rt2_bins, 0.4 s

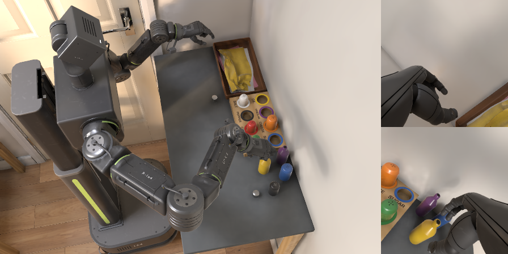R 557 -238 131, 9 -1 -100, 98 -15 9, 48, tips 13 9 105, 20 70 105, 5 69 105, -8 34 55, -18 33 50. L 508 266 197, 62 -2 -79, -79 3 -62, 17, tips 12 -19 105, 13 -61 106, 5 -36 62, -8 -34 55, -18 -33 50. Base. Camera 257 -789 1311, 7 52 -85, 97 -23 -6

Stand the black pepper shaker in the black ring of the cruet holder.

0 142 81 118 129 131 129 102 128 128 128 128 128 128 128 128 128 128 128 128 128 128 128 128 128 128 128 128 128 200 128 128 128 128 128 128 128 128 128 128 128 128 128 128 128 128 128 128
